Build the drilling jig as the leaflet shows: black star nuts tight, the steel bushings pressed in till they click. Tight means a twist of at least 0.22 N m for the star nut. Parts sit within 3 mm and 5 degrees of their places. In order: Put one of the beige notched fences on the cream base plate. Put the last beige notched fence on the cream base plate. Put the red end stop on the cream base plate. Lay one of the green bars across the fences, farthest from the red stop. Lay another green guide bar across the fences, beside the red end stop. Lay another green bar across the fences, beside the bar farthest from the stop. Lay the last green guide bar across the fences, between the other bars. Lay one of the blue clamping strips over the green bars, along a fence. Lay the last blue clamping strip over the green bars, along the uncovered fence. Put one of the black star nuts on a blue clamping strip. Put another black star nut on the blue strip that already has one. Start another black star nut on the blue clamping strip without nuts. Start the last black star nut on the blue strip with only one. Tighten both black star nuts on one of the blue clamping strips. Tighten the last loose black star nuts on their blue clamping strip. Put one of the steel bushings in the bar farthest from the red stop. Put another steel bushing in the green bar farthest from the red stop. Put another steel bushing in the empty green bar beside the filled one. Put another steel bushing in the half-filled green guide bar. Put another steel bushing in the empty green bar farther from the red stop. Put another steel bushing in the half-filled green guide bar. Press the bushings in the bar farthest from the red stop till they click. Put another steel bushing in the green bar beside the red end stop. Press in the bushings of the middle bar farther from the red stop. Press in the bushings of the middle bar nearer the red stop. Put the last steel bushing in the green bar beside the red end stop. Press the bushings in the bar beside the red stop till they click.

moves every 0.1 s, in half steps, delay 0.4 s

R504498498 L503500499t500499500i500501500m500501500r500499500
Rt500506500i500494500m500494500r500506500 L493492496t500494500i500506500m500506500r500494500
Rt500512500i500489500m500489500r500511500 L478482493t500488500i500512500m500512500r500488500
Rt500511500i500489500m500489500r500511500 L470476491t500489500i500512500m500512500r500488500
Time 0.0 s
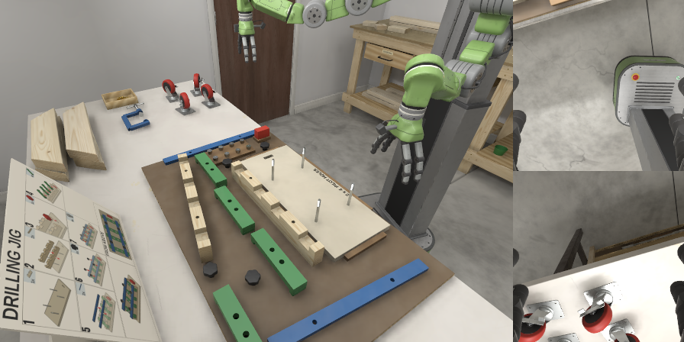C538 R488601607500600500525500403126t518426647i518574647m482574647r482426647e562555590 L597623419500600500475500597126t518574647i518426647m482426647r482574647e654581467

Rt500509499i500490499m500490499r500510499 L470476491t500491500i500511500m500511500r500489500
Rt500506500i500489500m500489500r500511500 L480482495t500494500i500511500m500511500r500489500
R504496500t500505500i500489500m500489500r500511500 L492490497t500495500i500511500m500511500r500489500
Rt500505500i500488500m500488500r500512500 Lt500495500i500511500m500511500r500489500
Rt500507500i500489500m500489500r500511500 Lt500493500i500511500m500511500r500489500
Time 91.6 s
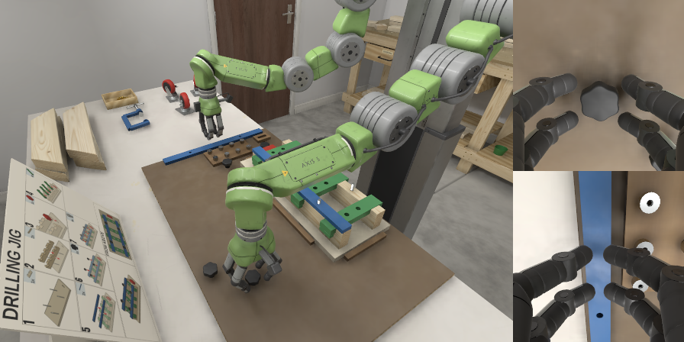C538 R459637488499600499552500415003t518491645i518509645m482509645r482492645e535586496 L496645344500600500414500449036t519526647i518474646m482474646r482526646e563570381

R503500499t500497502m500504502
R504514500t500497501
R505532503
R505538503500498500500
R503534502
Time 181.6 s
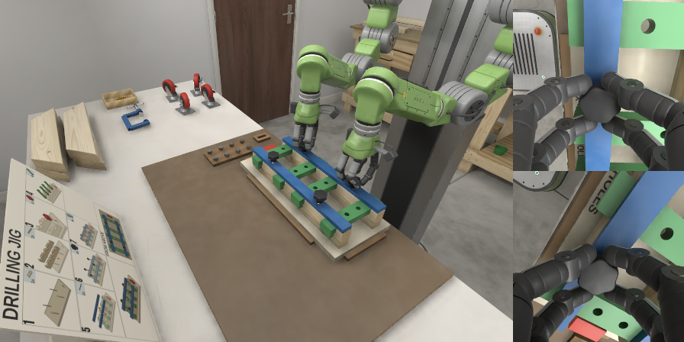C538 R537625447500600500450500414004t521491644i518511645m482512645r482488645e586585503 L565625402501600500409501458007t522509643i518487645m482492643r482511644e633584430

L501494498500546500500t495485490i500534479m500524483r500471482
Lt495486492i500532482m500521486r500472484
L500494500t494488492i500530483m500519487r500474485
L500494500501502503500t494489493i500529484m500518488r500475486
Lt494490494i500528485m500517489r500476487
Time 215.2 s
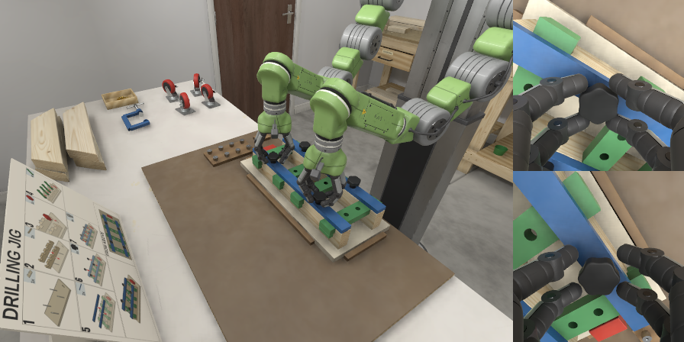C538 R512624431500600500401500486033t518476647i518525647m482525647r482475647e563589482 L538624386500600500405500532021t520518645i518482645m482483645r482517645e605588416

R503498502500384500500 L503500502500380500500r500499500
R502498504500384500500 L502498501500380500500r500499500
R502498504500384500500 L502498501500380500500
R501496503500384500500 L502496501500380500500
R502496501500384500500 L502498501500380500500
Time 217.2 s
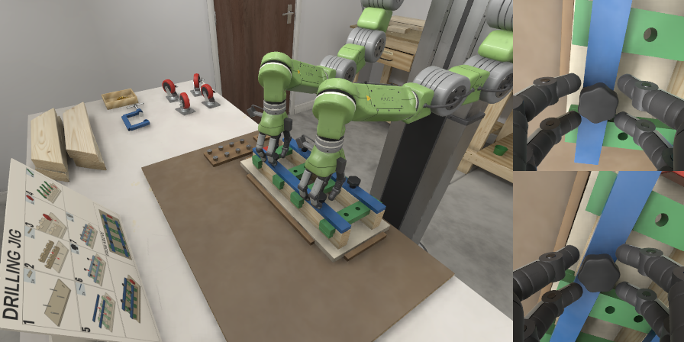C538 R512624431500600500540500592029t519477647i518522647m482523647r482477647e565580484 L538624386500600501564500577030t519523647i518478646m482477646r482523647e609569418

Re503466507
hold
Rt500503500i500498500m500498500r500502500 Lt500498500i500501500m500501500r500498500
R501498503500504500500t500506500i500494500m500492500r500506500 L501500503501502498500t500492500i500507500m500507500r500492500
R502498504497506501500m500489500 L501500503499506497500t500493500i500506500r500494500
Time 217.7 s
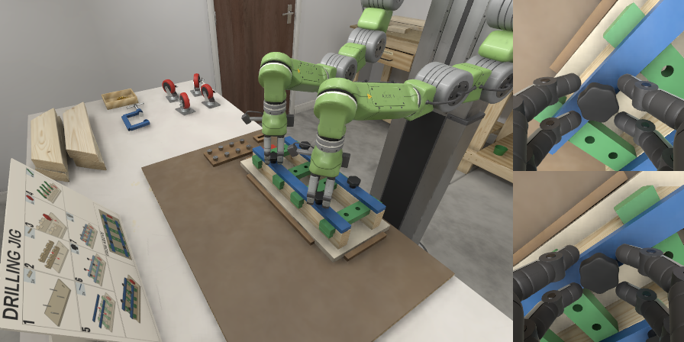C538 R512624431500600500505500600029t519477647i518522647m482523647r482477647e565579484 L539624386499600500533500595030t519523647i518478646m482477646r482523647e610567418

R501498503497510501500t500506500i500494500m500494500r500506500 L502498501498510499500t500489496i500516495m500516495r500484494
R501498503500514500500t500506500i500494500m500495500r500506500 L502498501500514500500t500499500i500502500m500502500r500497500
R501498503500534500500t500504498i500494498m500493497r500506498 L502498501500534500500t500496499i500504499m500504499r500496499
R502498501500558500500t500515492i500478489m500475488r500522489 L502498501500558500500t499485494i500520491m500520491r500480491
R502498501500586500500t500521489i500471484m500468482r500530484 L502498501500584500500t499473486i500536479m500535480r500464479
R502498501500608500500t500517492i500476488m500473486r500525487 L502498501500604500500t499470482i500541473m500540474r500459473
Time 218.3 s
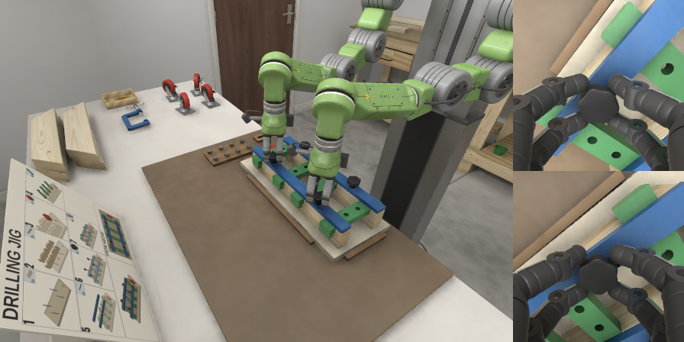C538 R511624431500600500512500599016t519484647i518516647m482516647r482483647e565579485 L538624386500600500539500592015t519515646i518485646m482485646r482515646e609567418

R502496501500620500500t499521490i500470484m500468482r500530483 L502498501500614500500t499472483i500539474
R501496503500624500500t499523487i500466479m500464477r500534479 L502496504500618500500i500538475m500536476r500462475
R501496503500624500500t499524486i500465478m500463476r500536478e495504497 L502496504500620500500t498475486i500537477m500535478r500464477e495524497
R501496503500622500500t499523487i500466479m500464477r500535479 L502496504500620500500t498476487i500536478m500534479r500465478
R501496503500622500500r500534479 L503496502500618500500t498477487m500533479r500466478
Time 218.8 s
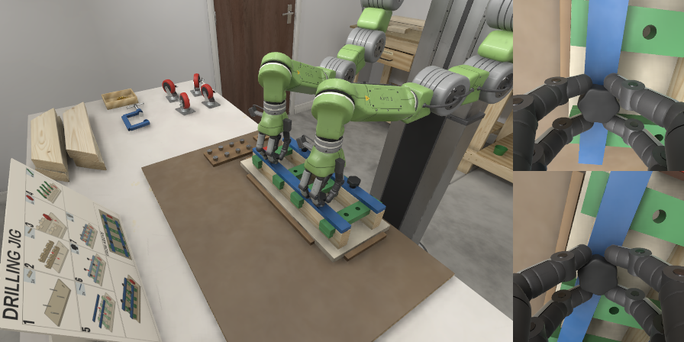C538 R512625431500600500579500561009t520488645i518513645m482512646r482487646e565583484 L538625386500600500592500540008t520510645i518487645m482489644r482511645e609570418

R501496503500624500500 L503496502500618500500t498479488i500534480m500532481r500467480
R501494503500624500500 L503496502500618500500t497480489i500533481m500530482r500469481
R501494503500622500500 L503496502500618500500t497481489i500532482m500529483r500470482
R502494504500622500500 L503496502500618500500t497481490i500531483m500528484r500471483
R502494504500624500500t498522488m501465478r501533480 L503496502500618500500
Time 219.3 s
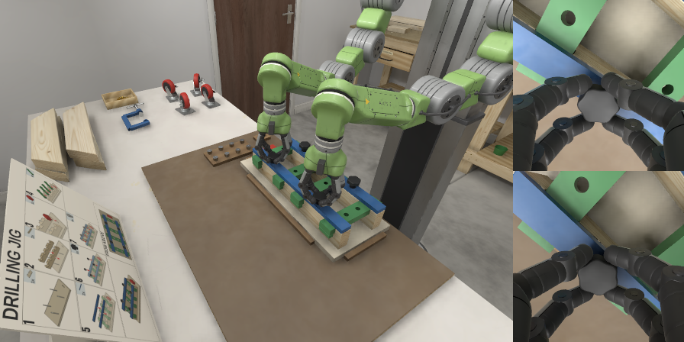C538 R511625431500600500590500457008t520488645i518513645m482511646r482488645e564585484 L538625386500600500579500439007t521509645i518487645m482489645r482511645e608575418

R502496504501624498500 L503496502498618499500
R502494504501620498500t498520489i500468480m500466479r500532480e491498495 L503496502497618501500t498482490i500530483m500527484r500472484e490522497
R502494504500584500500 L503496502499618502500i500529484m500527485
R502494504500538500500t498519489i500469481m500467480r500531481 L504496500500614500500t498482491r500472485
L503496499500580500500
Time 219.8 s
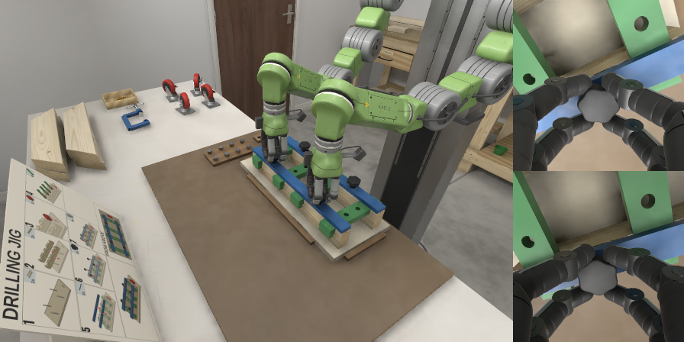C538 R511625431500600500502500400006t520490644i518512645m482512646r482488645e563588483 L538625386500600500485500401008t521510645i518487645m482489645r482511645e607579417

L503496499500536500500
Lt497485491i500528485m500525486r500474485
Lt497486493i500527487m500523488r500475487
R502494504500502500500 L503496499500502500500t497487493i500525488m500521489r500477488
R502494504500522500500 L503496499500522500500t497488493i500524488
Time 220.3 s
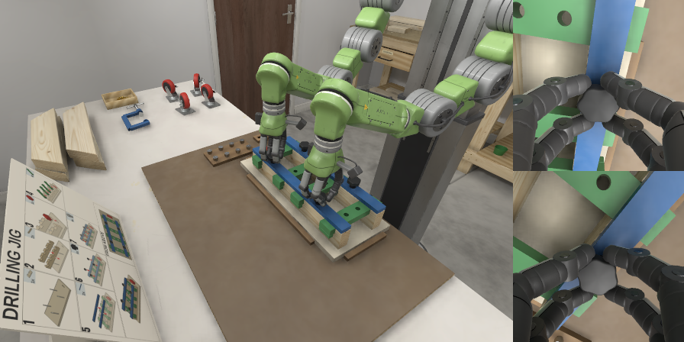C538 R511625431500600500466500406006t520490644i518512645m482512646r482488645e563588483 L538625386500600500420500440007t521508645i518486645m482489645r482511645e607583417

R502494504500550500500e497494498 L503496499499548502500t497488494i500524489m500520490r500478489
R502494504500576500500 L503496499499562502500
R502494504500588500500 L503496499500566500500
R502494504500566500500 L503496499498566499500
R503494502500532500500t498520489i500468481m500466479r500532481 L503496499497564501500t497490495i500522490m500518491r500479490
L503496499499546502500t496492495i500521490m500515492r500481491
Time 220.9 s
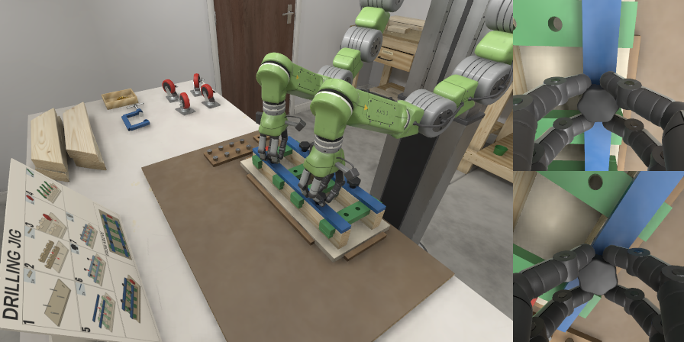C538 R511625431500600500446500416006t520490644i518512645m482512646r482488645e563588483 L538625386500600500409500459007t521508644i518486646m482489645r482512645e606584417

L501496498t495494497i500519492m500512494r500484493
Rm500466480r500531482 Lt495496498i500517493m500508496r500486494
Lt495497498i500516494m500507496r500487495
R503498502500500500500t498519490i500469482m500467481r500530483 Lt495498499i500514495m500506497r500489496
Rr500530482
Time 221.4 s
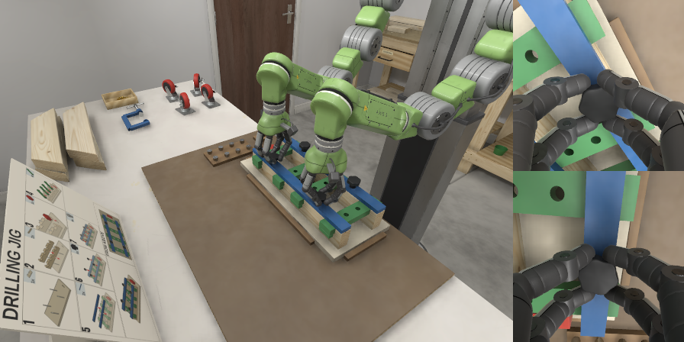C538 R511625431500600500420500440006t520490644i518512645m482511646r482489645e563588483 L539625387500600500400500505005t523506644i518485646m482493644r482511645e606585417

Li500515494
Lr500488495
R502498501500500500500
hold
hold
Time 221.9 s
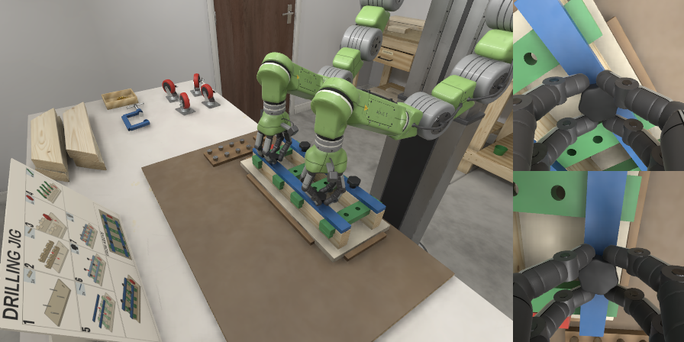C538 R511625431500600500420500439006t520490644i518512645m482511646r482489645e563589483 L539624387500600500400500506005t523505643i518484646m482492645r482511645e606585417

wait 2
R503496502t498518491i500472484m500470483r500528484 L500498496500498500500t497500500i500514495m500505497r500490496
Rt499507497i500485493m500484492r500514493 L500498496500496500500t497506501i500506497m500497499r500498498
R503496502501500498500t499492501i500504500m500504499r500496500 L500498496500494500500t497515503i500496500m500488502r500508501
R503496502501498498500t499486502i500512501m500512501r500488501 L500498496500494500500t497518503i500492500m500485502r500513501
R503494502500494500500t499485502i500513501m500513501r500486501 L502496497500492500500t497517503i500492501m500484503r500514502
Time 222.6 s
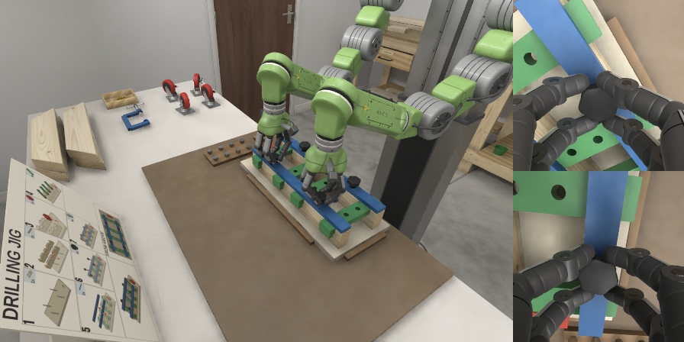C538 R511625431500600500421500438006t520490644i518512645m482511646r482489645e563588483 L538624387500600500400500505005t522505643i518484646m482492645r482511645e606585417

R504490500500492500500t498489501i500511501m500512501r500487501 L504492498502492501500t498508501i500494500m500488501r500509501
R504474500t499497501i500504501m500505501r500495501 L504478500502494501500t499502500i500498500m500495500r500503500
R499460506499494502500t499501500i500500501m500501500r500500501 L507464500500496500500t500499500m500500499
R473464526497476505500i500498500m500498500r500502500e496484500 L529460487500494500500m500502500r500499500e513470494
R443478545495456509500 L556466473500492500500
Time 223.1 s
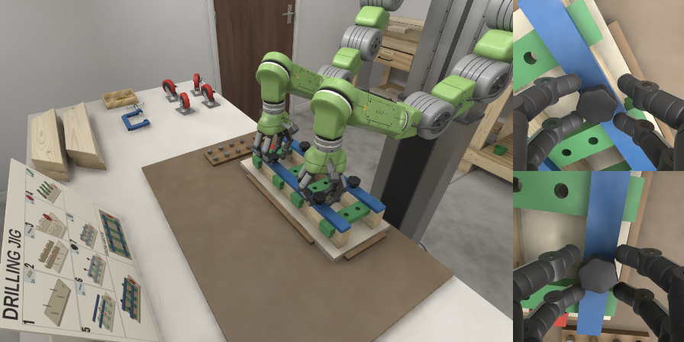C538 R511624431500600500424500435034t519475647i518524646m482524647r482476646e563588482 L538624386500600500400500499034t519525647i518476647m482475647r482524647e606584417

R422498556493440512500t500501500 L579480461501488498500
R415518563495434516500 L590496456501486498500m500501500
R411528563497432517500 L596502450501484498500
R412530561498432520500 L596502450501484498500
R412532561498432520500 L596502450499484497500
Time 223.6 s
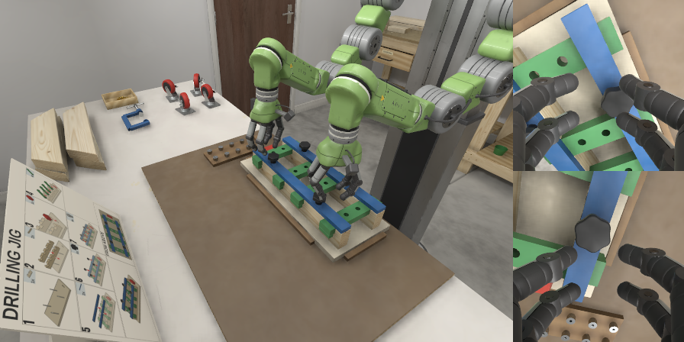C538 R501618438496600496445494417033t518476647i518524647m482524647r482476646e559586486 L548616381499600500400499492033t519524647i518475647m482475647r482524647e612580416

R413532562499432521500 L596502450499484497500
R415534563502434524500 L596502450501486498500
R412534564503434525500e491506523 L596502450501486498500e547478500
R413536562503434525500 L589502453498486499500
R415534559504438524500 L579502459498488499500
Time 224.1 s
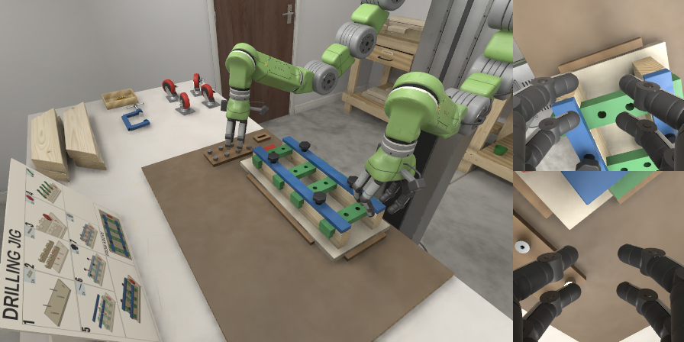C538 R477626454485598488505489401032t518476647i518524647m482524647r482476646e552588496 L572617367499600500402499479033t519524647i518475647m482476647r482524647e627582415

R434540547504452521500 L557500471498490499500
R458546531502468515500 L537500481
R482542515502484508500 L520500491
R497530505 L508498498501498498500
R503514499 L503498502
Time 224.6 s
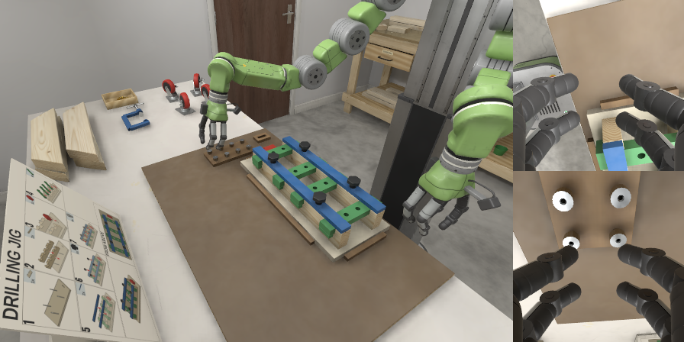C538 R456636468475595480557498418032t518476647i518524647m482524647r482476646e544585504 L593617356499600500405499468033t519524647i518475647m482476647r482524647e637580415

L502500501500500500500
Re503488499 L502500501
hold
hold
R502498501497504501500t500503500i500497500m500497500r500502500
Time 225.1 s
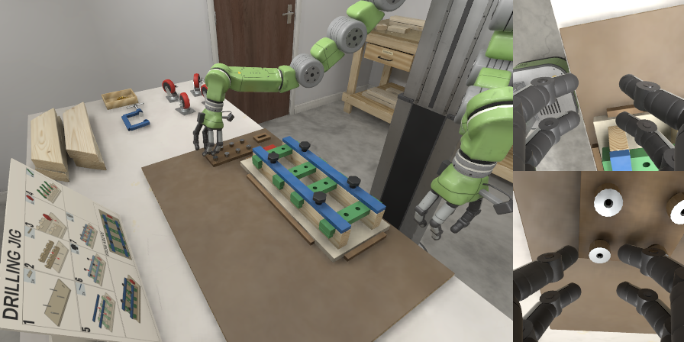C538 R453643470473594480563501422032t518476647i518524647m482524647r482476646e544586505 L595617355500600500406500466033t519524647i518475647m482476647r482524647e638580414

R502498501497508501500t500508500i500491500m500491500r500508500
Rt500512500i500488500m500488500r500512500
Rt500510500i500489500m500489500r500512500
Rt500508497i500488495m500488495r500511496
Rt500518490i500472485m500475486r500524487
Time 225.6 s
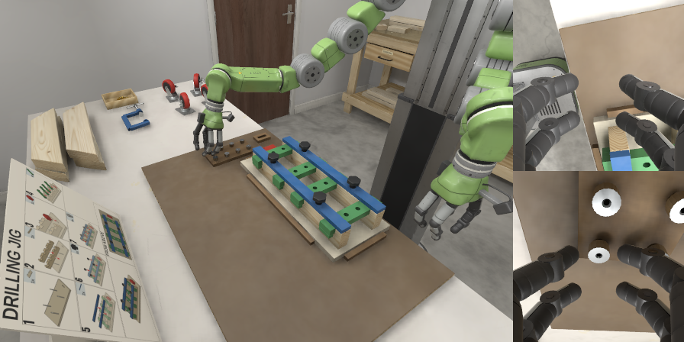C538 R453643470472594479561500421026t518479647i518521647m482521647r482478646e544586505 L595617355500600500406500467033t519524647i518475647m482476647r482524647e637580414

Rt500527484i500461474m500466477r500533478
Rt500527484i500462475m500472481
Rt500528483i500460473m500471480r500530480
R502494501t500528483r500530479
R502478501m500471479
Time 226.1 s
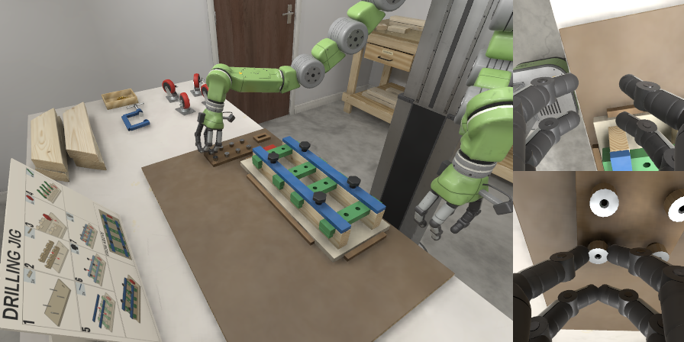C538 R453643470472594479560500420011t518487646i518514646m482504642r482494642e544586505 L595617355500600500406500467033t519524647i518475647m482476647r482524647e637580414

R503462499i500459472
R510454495
R521454485
R543464463501498498500
R564474441501496498500
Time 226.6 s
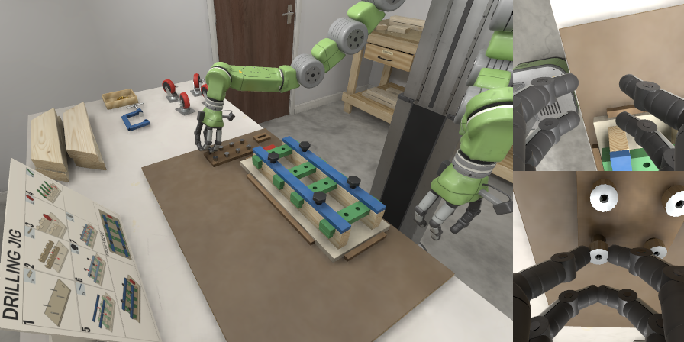C538 R453639470472594479560500420010t518488645i518514646m482504642r482494642e544586505 L595617355500600500406500467033t519524647i518475647m482476647r482524647e637580414

R578476428500494500500
R579466426500494500500
R579462426
R578462428499496497500
R578462428499494497500
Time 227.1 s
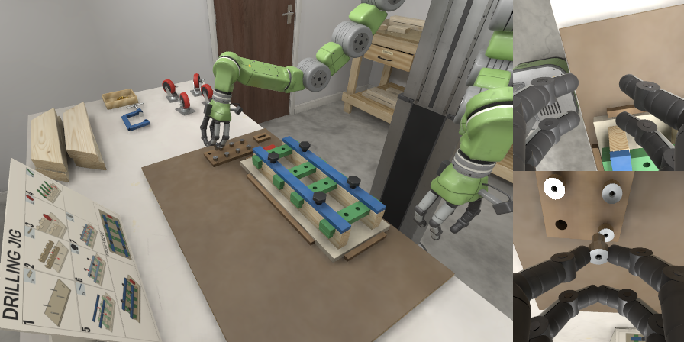C538 R465631459472594479562501422010t518488645i518514646m482504642r482494642e551590501 L595617355500600500406500467033t519524647i518475647m482476647r482524647e637580414

R578462428498494499500
R579462426500494500500
R578462428501494498500
R579462426
R581468428501496498500
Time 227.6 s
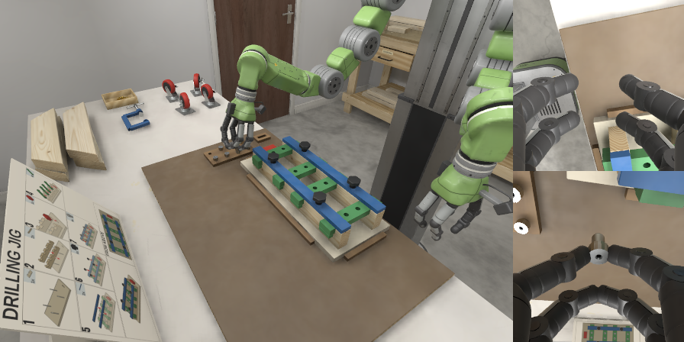C538 R485621439473594477565500424010t518488645i518514646m482504642r482494642e560592494 L595617355500600500406500467033t519524647i518475647m482476647r482524647e637580414

R581478428500494500500
R582488426498494499500
R582496426498494499500
R582498426
R582498426500494500500
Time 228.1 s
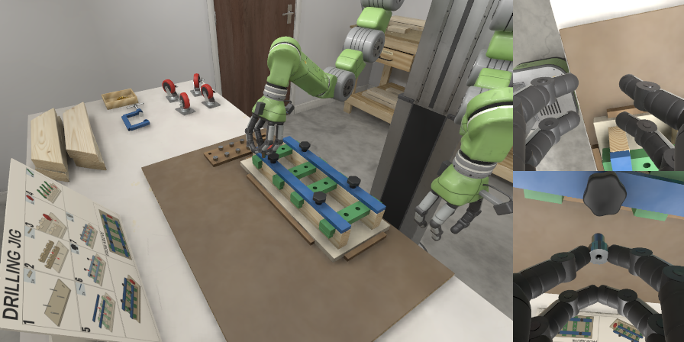C538 R505613420475594477568501427010t518488645i518514646m482504642r482494642e568590484 L595617355500600500406500467033t519524647i518475647m482476647r482524647e637580414

R582498426500494500500
R582498426498494499500
R581498428498494499500
R583502429
R579512431498496499500
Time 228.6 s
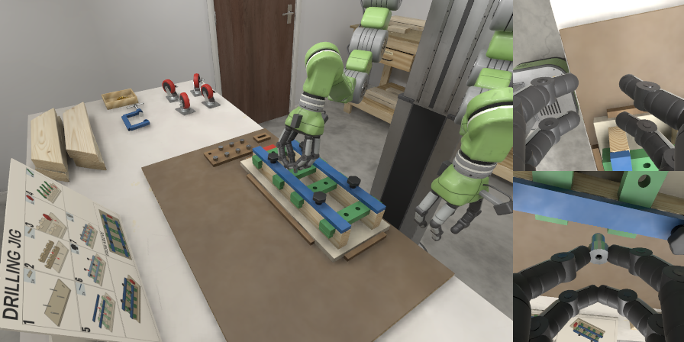C538 R527613400476594476572501430010t518488645i518514646m482504642r482494642e576588475 L595617355500600500406500467033t519524647i518475647m482476647r482524647e637580414

R571530437498494499500
R559544449
R539544467
R521532485497498501500
R509516496
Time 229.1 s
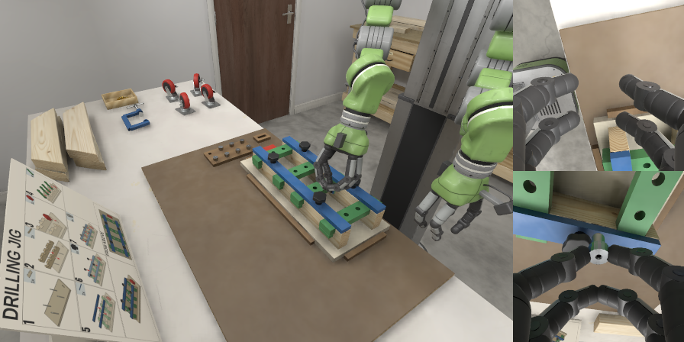C538 R547616380477594475575501433010t518488645i518514646m482504642r482494642e584584465 L595617355500600500406500467033t519524647i518475647m482476647r482524647e637580414

R502506504
hold
hold
hold
hold
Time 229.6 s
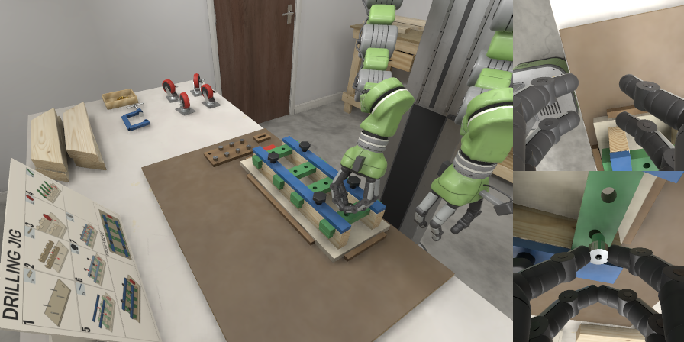C538 R553623375477594474576500434010t518488645i518514646m482504642r482494642e587584463 L595617355500600500406500467033t519524647i518475647m482476647r482524647e637580414

hold
R500498504
hold
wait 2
R498500503
R495504504
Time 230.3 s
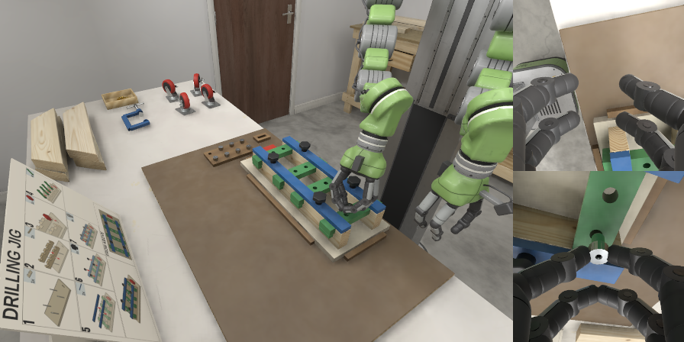C538 R553623375477594474576500435010t518488645i518514646m482504642r482494642e587585464 L595617355500600500406500467033t519524647i518475647m482476647r482524647e637580414

R496506502
R499508502
R501510503
R502512504
R501508505
hold
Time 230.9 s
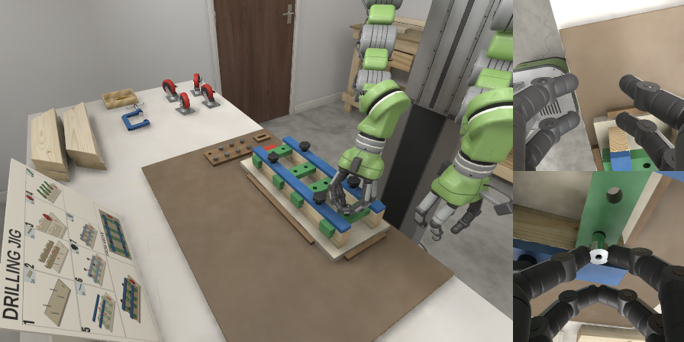C538 R552625375477594474576500434010t518488645i518514646m482504642r482494642e587585464 L595617355500600500406500467033t519524647i518475647m482476647r482524647e637580414

hold
R501502503t500521489i500467481m500477486r500523486
R501506503t500507497i500488495m500492496r500509496
Rt500499500i500500501m500501500r500499500
Rt500499500i500501500
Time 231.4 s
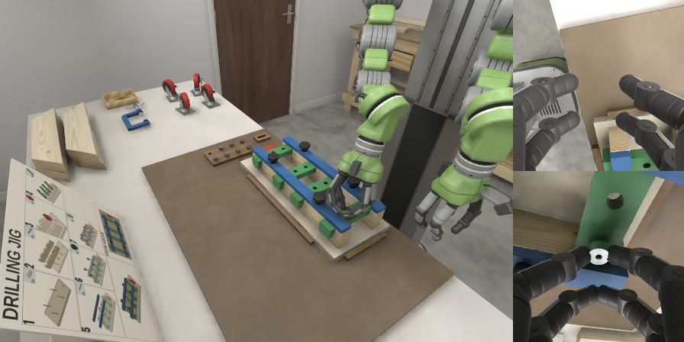C538 R552627376477594474576500435010t519488645i518514646m482504642r482494642e587585464 L595617355500600500406500467033t519524647i518475647m482476647r482524647e637580414

Rt500499500i500501500m500501500r500499500
Rt500498500i500501499m500501500r500499500
Rt500495500i500504500m500507501r500494501
Rt500494500i500505499m500511502r500491502
Ri500504500m500511503r500490503
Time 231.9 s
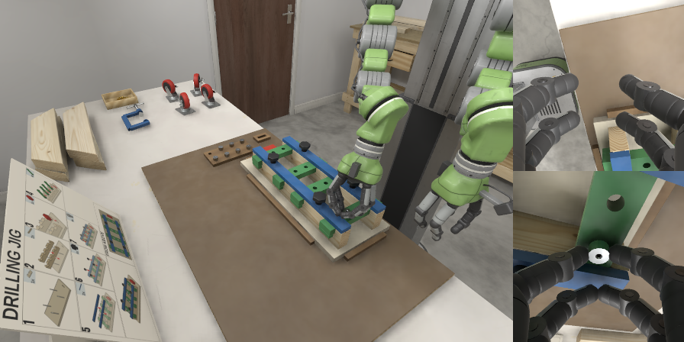C538 R552628375477594474576500434016t519485646i518517647m482506643r482492643e587586465 L595617355500600500406500467033t519524647i518475647m482476647r482524647e637580414

R501494503t500498501m500509503r500492502
R500478504
R492458509m500503501r500497501
R471446529
R446446551m500501500
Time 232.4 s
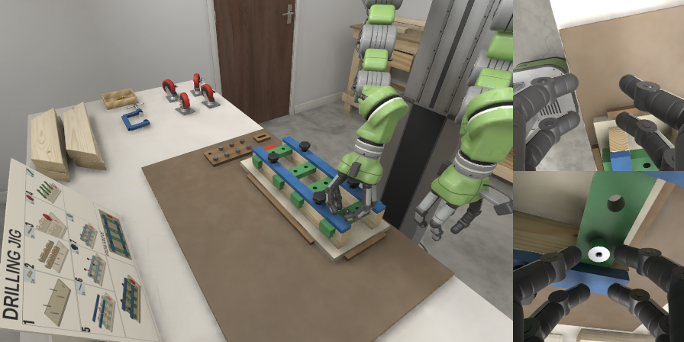C538 R552627376477594474576500435026t519479646i518521646m482518645r482482646e587586465 L595617355500600500406500467033t519524647i518475647m482476647r482524647e637580414

R424464571m500501500r500499500
R415484579501498498500
R410500583
R410506583
R413510583502500501500
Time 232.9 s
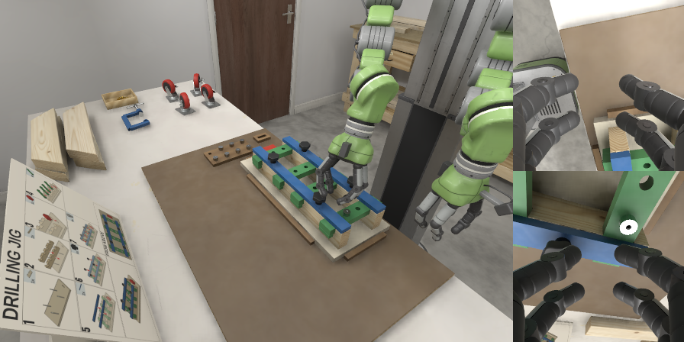C538 R542616384477594473576500435027t519479647i518521646m482521646r482479647e582586468 L595617355500600500406500467033t519524647i518475647m482476647r482524647e637580414

R414510581
R414512581
R414512581
R413512583
R413512583501498503500
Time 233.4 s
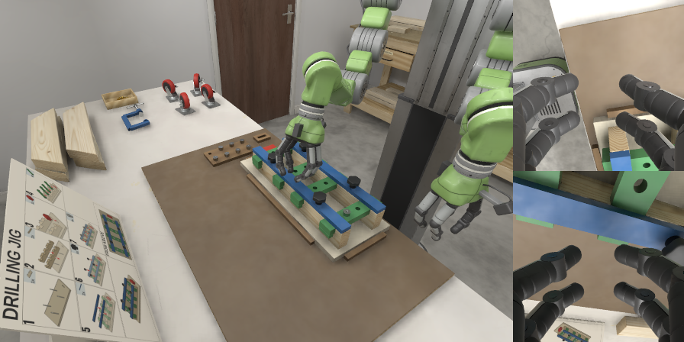C538 R519618405478594474576500436027t519479647i518521646m482521646r482478646e573591480 L595617355500600500406500467033t519524647i518475647m482476647r482524647e637580414

R414516581
R415518579
R415524579
R417530579500500500500
R417534579
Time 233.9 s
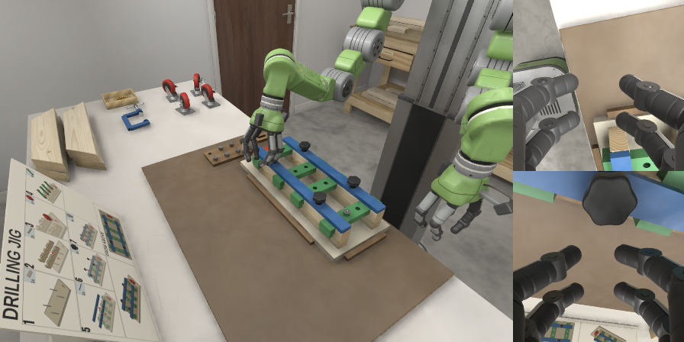C538 R496622426478594474577501437027t519479647i518521646m482521646r482478646e564592489 L595617355500600500406500467033t519524647i518475647m482476647r482524647e637580414

R418532577
R418534577501500503500
R422534575
R438540561
R459546541
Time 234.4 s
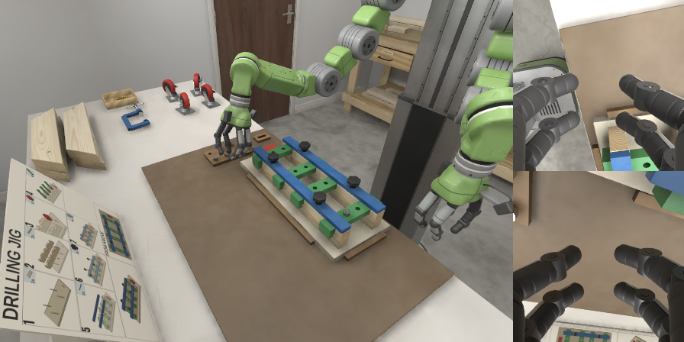C538 R474630446479594474577500437027t519479647i518521646m482521646r482478646e554589497 L595617355500600500406500467033t519524647i518475647m482476647r482524647e637580414

R480542521
R496530507
R503516499
R504504498
hold
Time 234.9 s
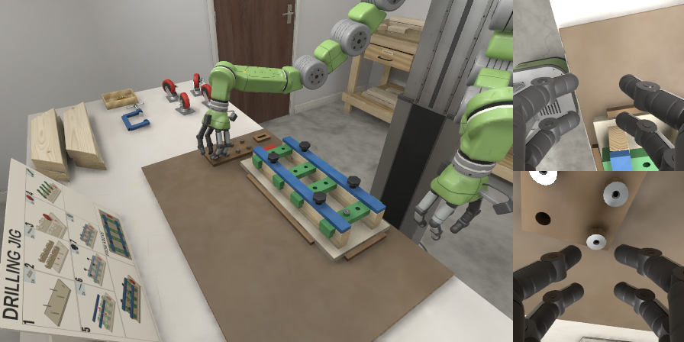C538 R459641459478594474578500437027t519479647i518521646m482521646r482478646e546586502 L595617355500600500406500467033t519524647i518475647m482476647r482524647e638580414

hold
hold
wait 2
R503498499500498500500
hold
hold
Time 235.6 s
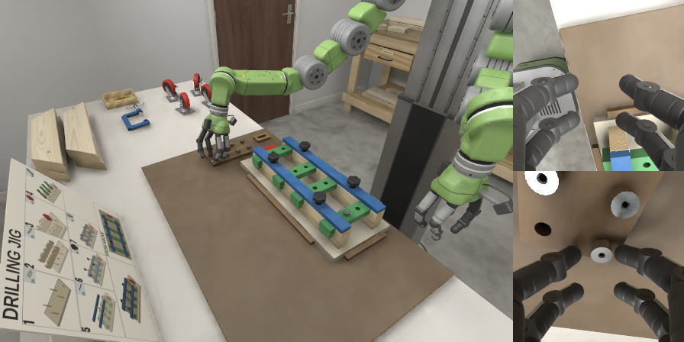C538 R459643459477594474577501437027t519479647i518521646m482521646r482478646e546586502 L595617355500600500406500467033t519524647i518475647m482476647r482524647e637580414

hold
R504498500498504499500t500506500i500495500m500495500r500505500
R505498499498508499500t500511500i500490500m500489500r500511500
Rt500504498i500494498m500494498r500506498
Rt500514494i500479492m500479492r500521492
Rt500524487i500466481m500468481r500533481
Rt500531482i500460474m500463475r500537475
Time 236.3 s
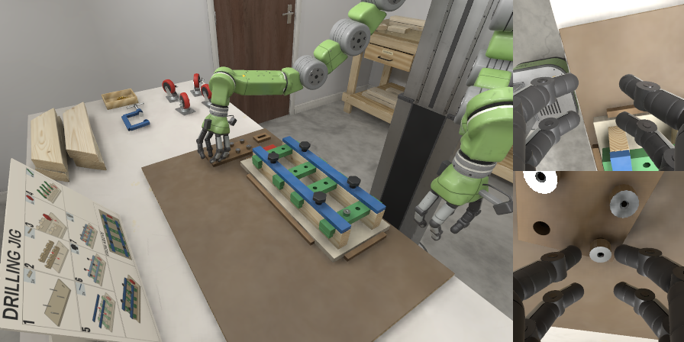C538 R460643458478594474577500436022t519482647i518519646m482519646r482480647e547586502 L595617355500600500406500467033t519524647i518475647m482476647r482524647e637580414

Rm500470479r500530479
R502494501i500460474m500469479r500530479
R502478501t500529483m500470479
R504462500
R508450498
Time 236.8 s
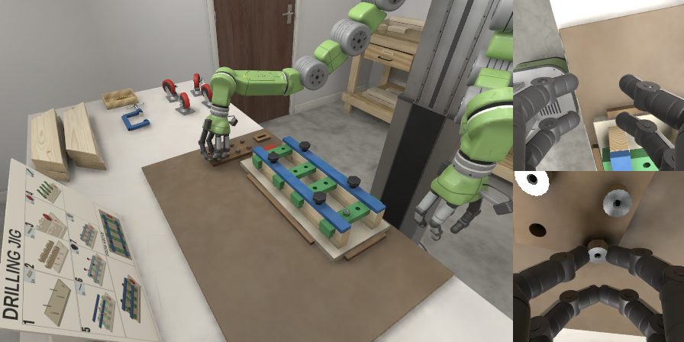C538 R460643458477594474576500435010t519487645i518513645m482505642r482495642e547586502 L595617355500600500406500467033t519524647i518475647m482476647r482524647e637580414

R518444490
R542446469
R568456450
R582460437
R586458435
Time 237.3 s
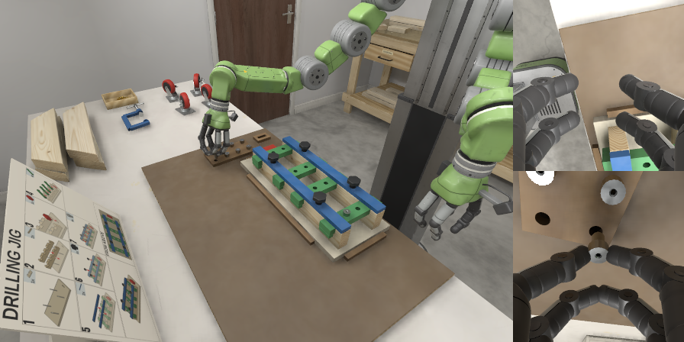C538 R461635458477594474576500435010t519487645i518514645m482505642r482495642e547586501 L595617355500600500406500467033t519524647i518475647m482476647r482524647e637580414

R586458435
R586458435
R586460435e529508468
R586460435
R589464434
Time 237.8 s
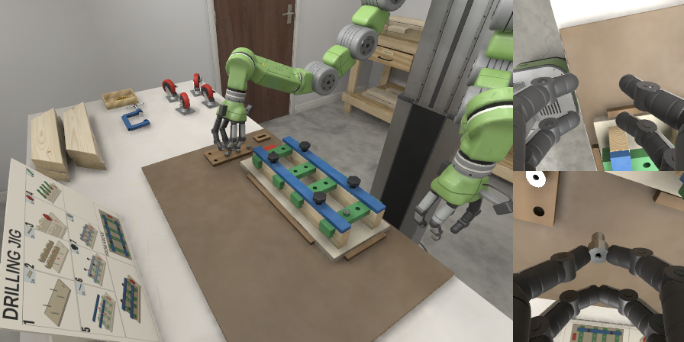C538 R478624444477594474576501435010t519487645i518514645m482505642r482495642e558591496 L595617355500600500406500467033t519524647i518475647m482476647r482524647e637580414

R589466434
R591484434
R590500433
R590510433
R590512433
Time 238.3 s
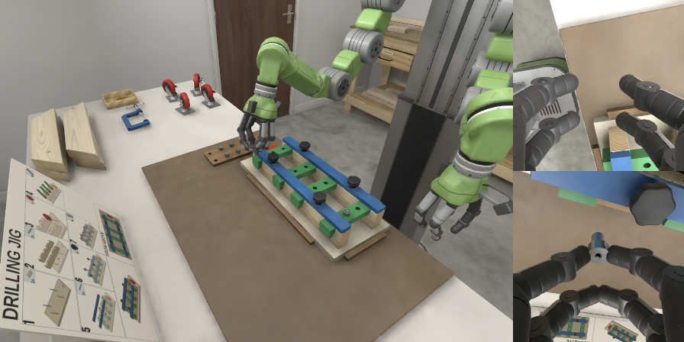C538 R501614427477594474576501435010t519487645i518514645m482505642r482495642e567592488 L595617355500600500406500467033t519524647i518475647m482476647r482524647e637580414

R589512434
R590512435
R590514435
R590512435
R589512434
